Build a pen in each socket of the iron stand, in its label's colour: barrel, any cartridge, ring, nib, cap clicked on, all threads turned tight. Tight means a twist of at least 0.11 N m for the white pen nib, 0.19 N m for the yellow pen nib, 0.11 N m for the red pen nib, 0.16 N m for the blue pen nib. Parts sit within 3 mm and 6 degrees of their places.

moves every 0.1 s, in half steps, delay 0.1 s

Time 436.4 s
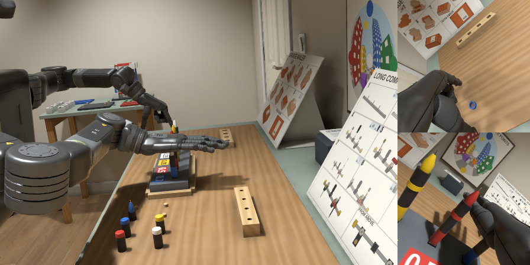C514 R488579479546589500589454501030t556604574i527643597m505654602r482645597l460623585e431548400 L456580604500600500400500500070t515512623i516397625m506457574r491460566l479461560e359528636

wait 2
R503522497
R503528497
R501532496
R501534496
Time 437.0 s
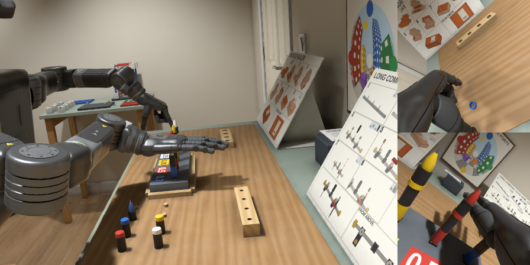C514 R488580479546589500589454501030t556604574i527643597m505654602r482645597l460623585e431548400 L456580604500600500400500500070t515512623i516397625m506457574r491460566l479461560e359528636

R501534496e497510500
R501538496
R503500497500500500500
hold
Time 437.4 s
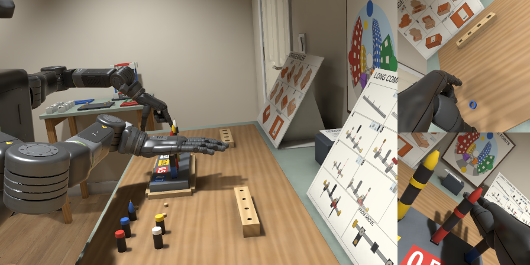C514 R487581479546589500589454501030t556604574i527643597m505654602r482645597l460623585e431548400 L455580605500600500400500500070t515512623i516397625m506457574r491460566l479461560e359528636

hold
hold
hold
hold
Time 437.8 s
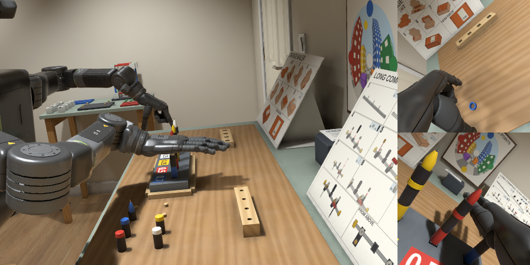C514 R488580479546589500589454501030t556604574i527643597m505654602r482645597l460623585e431548400 L456580604500600500400500500070t515512623i516397625m506457574r491460566l479461560e359528636

hold
hold
R495478481500500503500 Lt500496501i499501500
R486454463501502508500 Lt500488502i499507501
R475442439502502514500 Lt500485501i499511501
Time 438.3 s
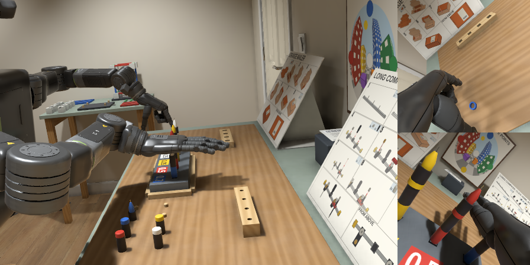C514 R488580478545589500589455501030t556604574i527643597m505654602r482645597l460623585e430547399 L456580605500600500400500500069t515511623i515397625m506457574r491460566l479461560e359528636

R464450420501500518500 Lt500487497i500508500
R459460408501500518500 Lt500490491i500505498
R455470405501500518500 L498500499t501489484i501506491
R455474405499500520500 L498516499t501491486i501510485
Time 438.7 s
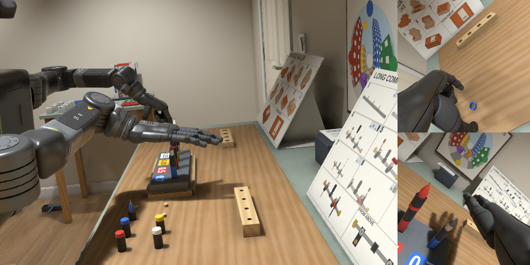C514 R481570463535594500594465500030t556604574i527643597m505654602r482645597l460623585e422540386 L456580604500600500400500500045t515493621i515410626m506457574r491460566l479461560e359528636

R457474407499500520500e416464432 L498530499t501489491i501510484
R458474405501500518500e410464440 L500524497t501488496i501509490
R457474404501500518500e405470446 Li501510496
R457476404501502521500e407474456 L498500499t500497499i501509499
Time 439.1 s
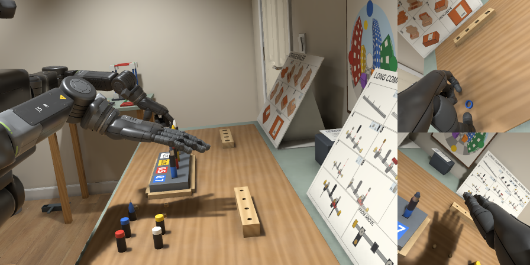C514 R472565444522597500597478500030t556604574i527643597m505654602r482645597l460623585e405533372 L456585604500600500400500500025t517479607i516423609m506457574r491460566l479461560e360528636

R457476404501502521500 Lt500501500i501505500
R460476406501500518500 Li500502500
R460476409501500518500
R465480423500500513500 Li500502500
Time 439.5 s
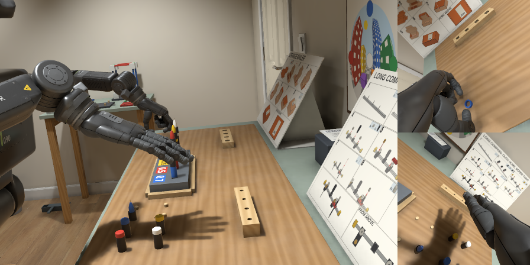C514 R463560424509600500600491500030t556604574i527643597m505654602r482645597l460623585e385529363 L456585604500600500400500500018t517477607i517431608m506457574r491460566l479461560e360528636

R474484440500500510500 Lt500497499i501504499m500500498r500500499l500500499
R485492467 Lt500499500i500501500m499500500r499500500l501500500
Lt500498500i500499500l501500500
Lm500500501r500500501l500500501
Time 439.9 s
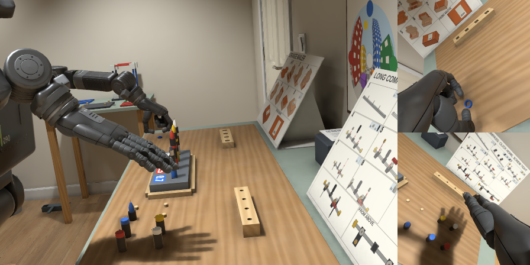C514 R457557412502600500600498500030t556604574i527643597m505654602r482645597l460623585e374528361 L456585604500600500400500500015t517475606i518434607m506457573r490460565l479461559e360528636

hold
hold
hold
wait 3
R503500500 L504500501
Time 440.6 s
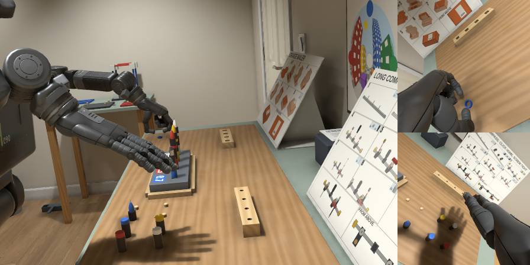C514 R457557412502600500600498500030t556604574i527643597m505654602r482645597l460623585e374528361 L456585604500600500400500500015t517474606i517432608m506457574r490460566l479461560e360528636

R504500498
hold
L500500500
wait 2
Rt503498501i499499502m500499502
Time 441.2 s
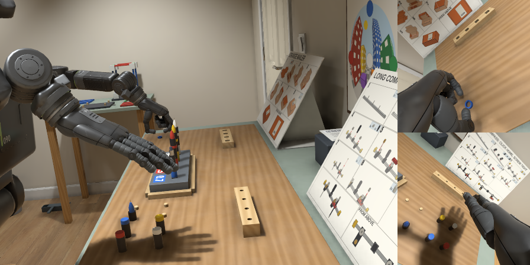C514 R457557412502600500600498500030t556604574i527643597m505654602r482645597l460623585e374528361 L456585604500600500400500500015t517474606i517432608m506457574r490460566l479461560e360528636

Rt518481512i496491511m499482514r500491508l500499502
Rt521453530i492477520m499429522r502454523l503479515
Rt499425544i490468523m501398489r505410506l512437514
Rt456411539i493473515m502417459r507411465l518422483
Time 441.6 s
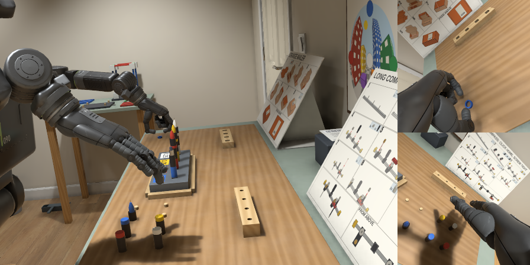C514 R457557412502600500600498500026t576574594i521626613m503604625r483614617l462609597e374528361 L456585605500600500400500500015t517474606i517432608m506457574r490460566l479461560e360528636

Rt441428520m503463456r506446450l513444461
Rt458457503m501492479l510481463
R502500501t483482497m500498493l505498486
Rt492494498m500500495r500500494l502500494
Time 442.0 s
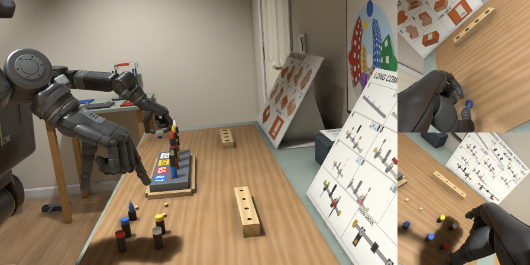C514 R457557412502600500600498500067t521491624i516602625m506543579r490540571l478539563e374528361 L456585605500600500400500500015t517474606i517432608m506457574r490460566l479461560e360528636

Rl501500497
Rr500500498l500500498 L500510500
Rr500500499 L500528500
L500534500
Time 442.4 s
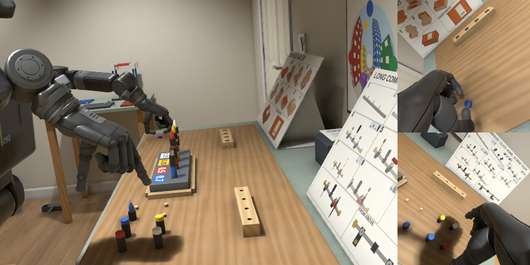C514 R458557412502600500600498500070t515488623i516602625m506544574r490540567l479539560e374528361 L456586605500600500400500500015t517474606i517432608m506457574r490460566l479461560e360528636

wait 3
Li499499501
Lt501499500i500501501
Lt500495500i500504501
hold
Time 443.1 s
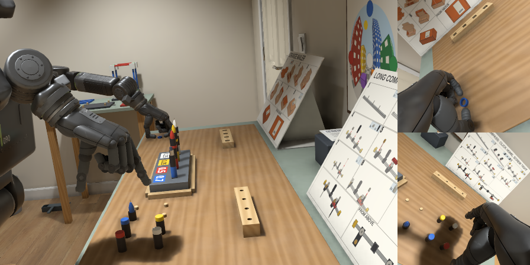C514 R457557412502600500600498500070t515488623i516602625m506544574r490540566l479539560e374528361 L456589605501600500400501500014t517474606i517433607m506457574r490460566l479461560e360528636

L500504500t500496500i500504500
Li500505500
Lt500498500
Li500504501
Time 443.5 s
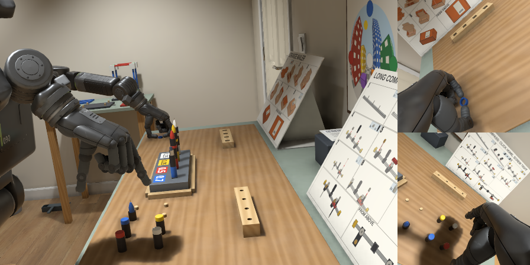C514 R457557412502600500600498500070t515488623i516602625m506544574r490540566l479539560e374528361 L456589605501600500400501500007t517469606i518437607m506457574r490460566l479461560e361528636

Li500500501
Lt501500500i500501500m500500499r500500499l500500499
Lt501500499m500500497r500500497l500500497
Lt500499499i500502499
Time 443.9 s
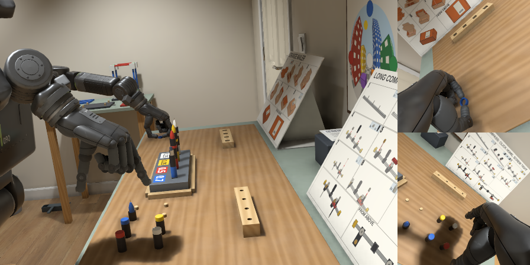C514 R457557412502600500600498500070t515488623i516602625m506544574r490540566l479539560e374528361 L456589605501600500400501500006t517468606i518439607m506457574r490460566l479461560e361528636

L498498499m500500497r500500497l501500497
L498490499i500502500m500500498r500499498l501499498
L500484500t500499500m500500498
L502480501
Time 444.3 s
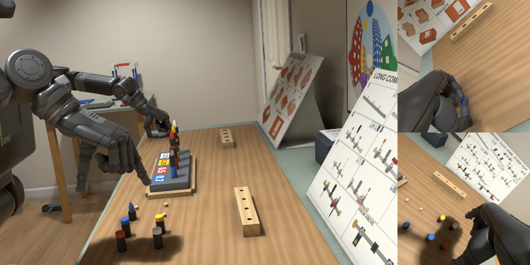C514 R458557412501600500600499500070t515488623i516602625m506544574r490540566l479539560e374528361 L456589604500600500400500500005t517468606i518440607m506457570r490460562l479461556e360528636

L501460498i500502499
L501436493t500499500
L500416474i500502500
L500412452
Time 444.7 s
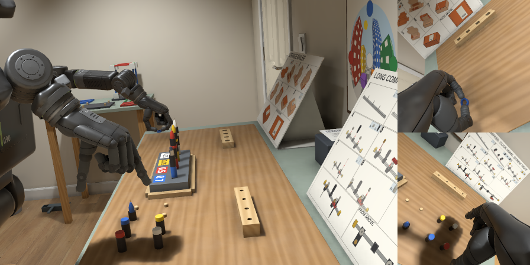C514 R458557412502600500600498500070t515488623i516602625m506544574r490540566l479539560e374528361 L456581604500600500400500500004t517468606i518440607m506457569r490459562l479460556e360528636

L503426426t500498499
L504448406i500503499
L504466396
L502478392
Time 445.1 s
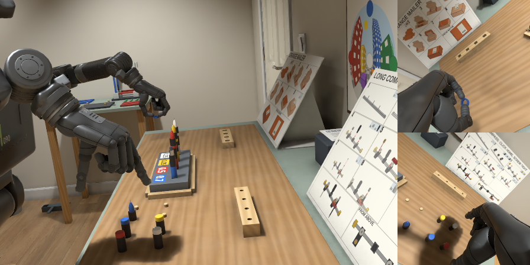C514 R457557412502600500600498500070t515488623i516602625m506544574r490540566l479539560e374528361 L456566590500600500400500500004t517467606i518440608m506457569r490459562l479460556e368528636

L504482390e602502479
L503482387e608494471
L505480391
L506482390
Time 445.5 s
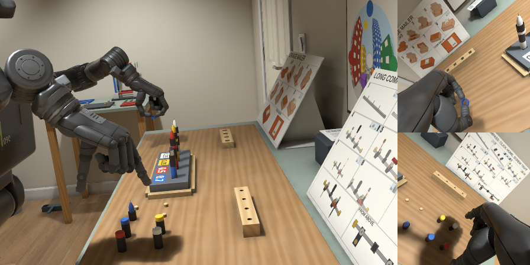C514 R458557412501600500600499500070t515488623i516602625m506544574r490540566l479539560e374528361 L457562568500600500400500500004t517467607i518440608m506457569r490459562l479460556e388529632

L509484389
L512482389
L514482393e604484419
L515482392e595478410
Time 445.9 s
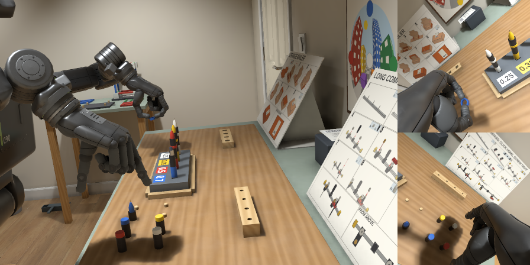C514 R458557412501600500600499500070t515488623i516602625m506544574r490540566l479539560e374528361 L460559545500600500400500500004t517467607i518440608m506457569r490459562l479460556e412527620

L518482391e587476401
L522480392
L524482396
L525480395
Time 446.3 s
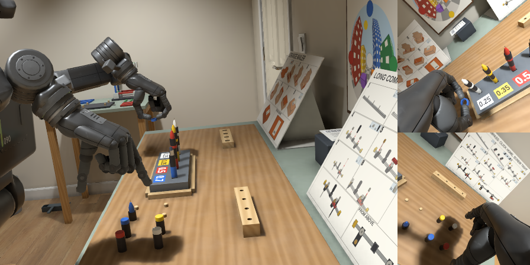C514 R458557412501600500600499500070t515488623i516602625m506544574r490540566l479539560e375528361 L464555523500600501400500500004t517467607i518440608m506457569r490459562l479460556e431523600

L527480396
L530482396e535476395
L530484399
L529486397
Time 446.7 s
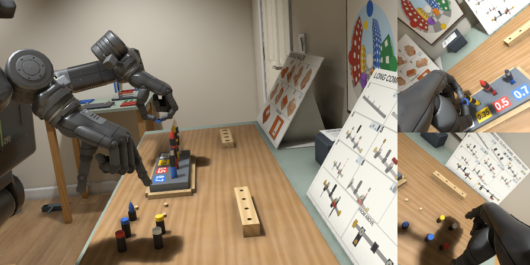C514 R458557412501600500600499500070t515488623i516602625m506544574r490540566l479539560e375528361 L470552501500600501400500500004t517467607i518440608m506457569r490459562l479460556e441519579

L528504402
L526526410
L516548438
L507556472
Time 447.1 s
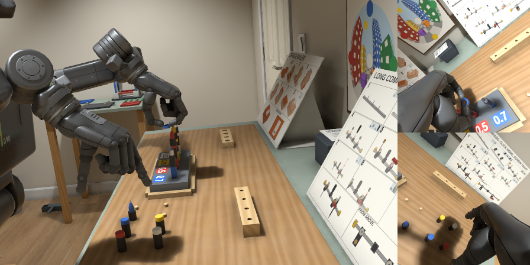C514 R458557412501600500600499500070t515488623i516602625m506544574r490540566l479539560e375528361 L477553480500600501400500500004t517467607i518440608m506457569r490459562l479460556e444518558

R497496503 L502540494
L499518502
hold
hold
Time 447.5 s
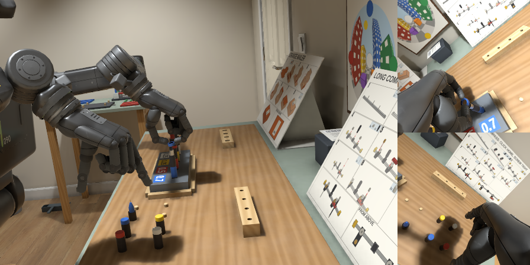C514 R458557412501600500600499500070t515488623i516602625m506544574r490540566l479539560e375528361 L478561476500600500400500500004t517467607i518440608m506457569r490459562l479460556e445523555

hold
hold
hold
L496496505
L496496505
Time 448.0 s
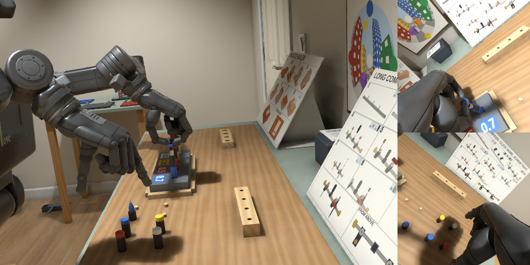C514 R458557411501600500600499500070t515488623i516602625m506544574r490540566l479539560e375528361 L478561476500600500400500500004t517467607i518440608m506457569r490459562l479460556e445523555

hold
hold
hold
hold
L497498503
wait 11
L497498503497500507500e500496500
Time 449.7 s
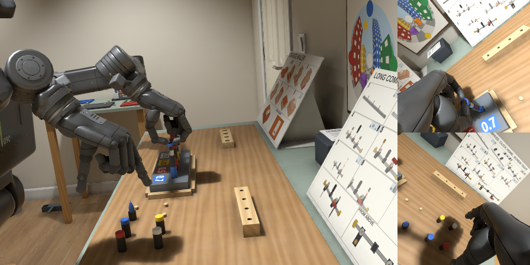C514 R458557412501600500600499500070t515488623i516602625m506544574r490540566l479539560e375528361 L477561476500600500400500500004t517467607i518440608m506457569r490459562l479460556e445523555

L499498504492500519500
L499500504494500521500
L499506504
L497510500
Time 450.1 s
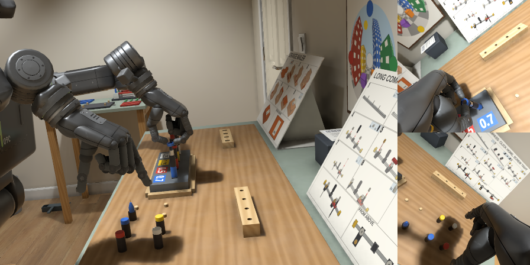C514 R458557412501600500600499500070t515488623i516602625m506544574r490540566l479539560e375528361 L477561477490599497401490500004t517467607i518440608m506457569r490459562l479460556e445523556

L497510500
L496510502
L497510503
L499510504
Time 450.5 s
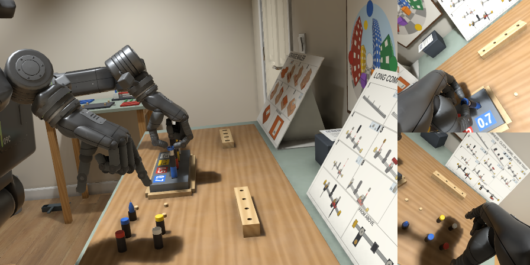C514 R458557411501600500600499500070t515488623i516602625m506544574r490540566l479539560e375528361 L477564477490599497401490500004t517467607i518440608m506457569r490459562l479460556e445525556

L499512502
L499512502
L497508500
hold
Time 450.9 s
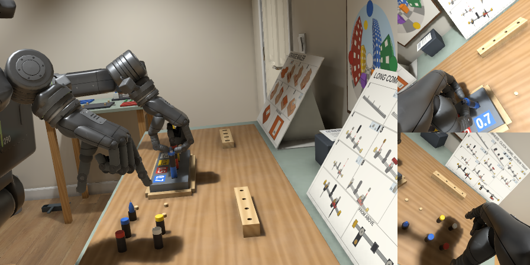C514 R458557412501600500600499500070t515488623i516602625m506544574r490540566l479539560e375528361 L477567477489599497401489500004t517467606i518441608m506457569r490459562l479460556e445527557

hold
hold
hold
hold
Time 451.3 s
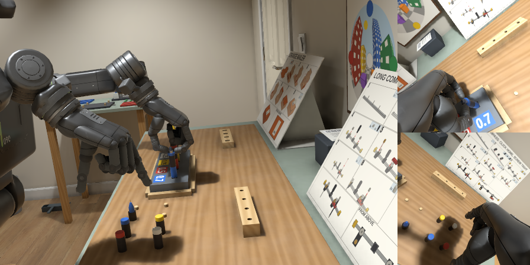C514 R458557412501600500600499500070t515488623i516602625m506544574r490540566l479539560e375528361 L477567477490599497401490500004t517467606i518441608m506457569r490459562l479460556e445527557

hold
Rt500509501i499496500 Li500501500
Rt500515501i499490500 Lt500499500i500501500
Rt500515501i500490500 Lt500501500i500499500
Rt500513500 Lt500502500i500498500
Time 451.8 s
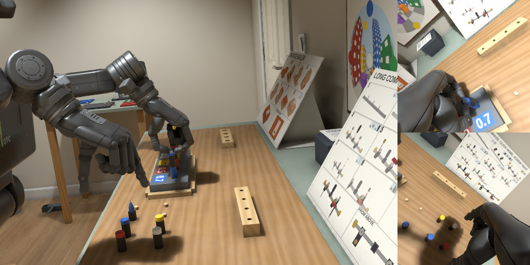C514 R458557412501600500600499500059t515496624i515596627m506544574r490540566l479539560e375528361 L477567477490599497401490500004t517467607i518441608m506457569r490459562l479460556e445527557

Rt500513500i500493499 Lt500503500i500497500
Rt500513500i500489500 Lt500504500i499495500m500500501r500500501l500500501
Rt500512500i500488500 Lt500505500i499493500m500500503r500500502l500500502
Rt500510500i500488500 Lm500500504
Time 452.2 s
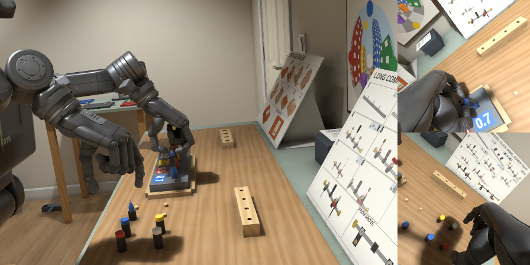C514 R458557412501600500600499500036t515513624i515584625m506544574r490540566l479539560e375528361 L477567477489599497401489500008t517471607i518438608m506457569r490459562l479460556e445527557

Rt500509500i500488500 Lr500500502l500500502
Rt500501500i500495500 Lm500500502r500500502
Rt500502499i500495499m500500499r500500498l500500499 Ll500501501
Rt500501500i500496500m500500501r500500499 Lm500500501r500501501l500501501
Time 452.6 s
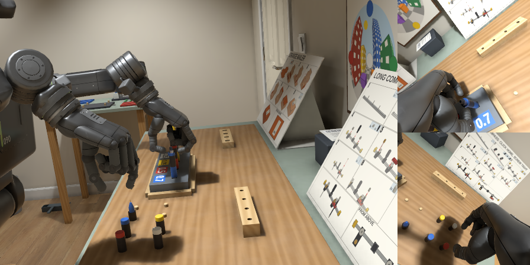C514 R458557412501600500600499500019t515523624i515571626m506544574r490540566l479539560e375528361 L477567477489599497401489500015t517474607i517432608m506457573r491459565l479460558e445527557

Rt500503500m500500501r500501500
Rt500503500r500500501
Ri500497499m500500499
Rt500500501i500499500m500500499l500500501
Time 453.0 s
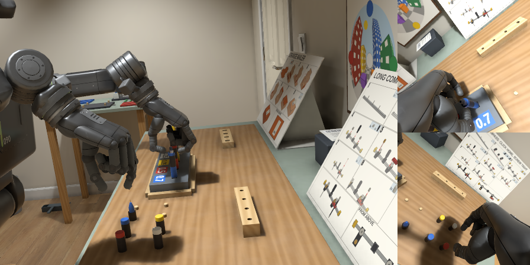C514 R458557412501600500600499500015t515525624i515567626m506544575r490540566l479539559e375528361 L477567477490599497401490500015t517474607i517432608m506457574r491460566l479461559e445527557

R498502512t500501500i500498500 L499486504
R498516532t500505499i500495499m500500498r500501498l500500499 L498456509
R499530556t500501500i500501500m500500501r500501500l501500500 L497428520500500497500
R500542574m500500501r500500501 L493414541e495452529
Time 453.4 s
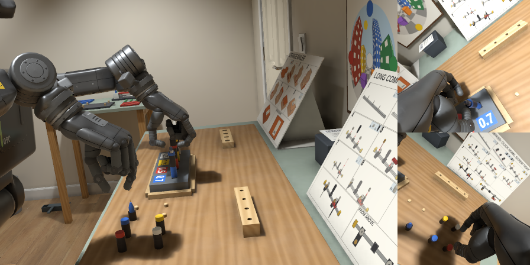C514 R458560415501600500600499500010t515528624i516563625m506543573r490541565l478539559e376528361 L477561477490599497401490500015t517474607i517432608m506457574r491460566l479461559e445525557

R498546583499500502500r500500501l500500501 L493420563
R496548584 L491440588501500498500
R499542578e565512519 L490464602
R499536566 L489478609501500498500
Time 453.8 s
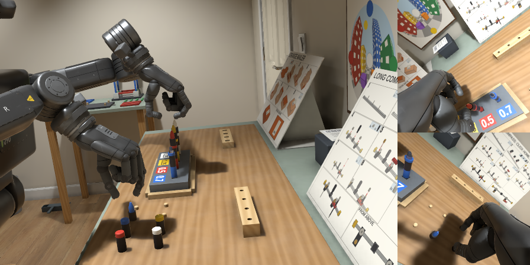C514 R458570431501600500600499500013t515527625i516567625m506544574r490541566l478539560e389531364 L476548491492600497400492500015t517474607i517432608m506457574r491460566l479461559e443518567

R496524546 L488484611500500497500
R497512523502500501500 L487488612503500497500e464504599
L486490610e457502599
L488488611501500498500
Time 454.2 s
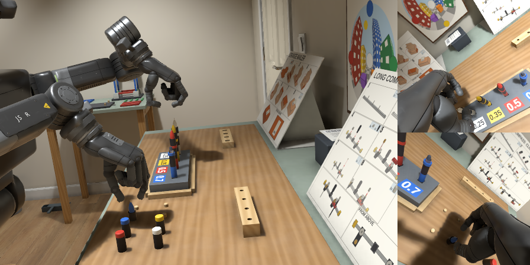C514 R458574439500600500600500500014t515527625i516567625m506544574r490541566l478539560e397533368 L474545514494600498400494500015t517474607i517432608m506457574r491460566l479461559e438519587

L488490611501500498500
L490490612
L489490609501500498500
L489488609500500497500
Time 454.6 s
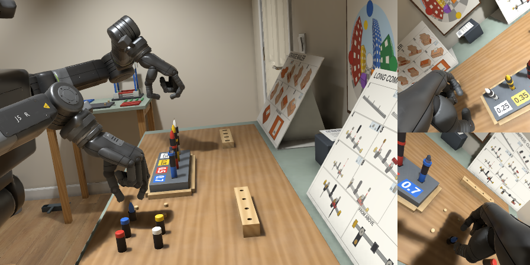C514 R457574439500600500600500500014t515527625i516567625m506544574r490541566l478539560e397533368 L471543536495600498400495500015t517474607i517432608m506457574r491460566l479461559e426521606

L488488611
L488488611501500498500e416504569
L486490610503500497500e417504559
L488488608
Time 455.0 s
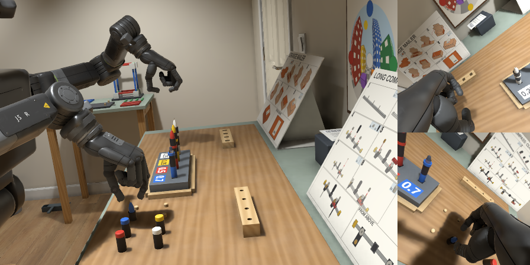C514 R457574439500600500600500500014t515527625i516567625m506544574r490541566l478539560e397533368 L469541559497600499400497500015t517474607i517432608m506457574r491460566l479461559e411523621

L489490609501500498500
L489488609501500498500
L489488609501500496500
L489490606
